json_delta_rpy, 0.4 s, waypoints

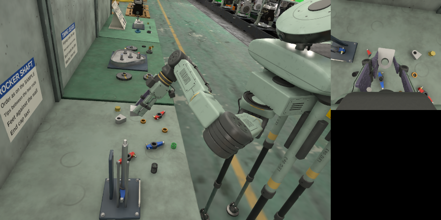R 647 -181 206, 57 -5 -82, -8 -100 0, 38. Base. Camera 833 528 689, -33 -77 -55, -94 31 13

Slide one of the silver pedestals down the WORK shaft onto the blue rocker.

{"arm": {"position": {"x": 45.2, "y": 115.5, "z": 69.9}, "rotation": {"roll": 0.1, "pitch": 0.0, "yaw": 0.0}, "grip": 0.01}}
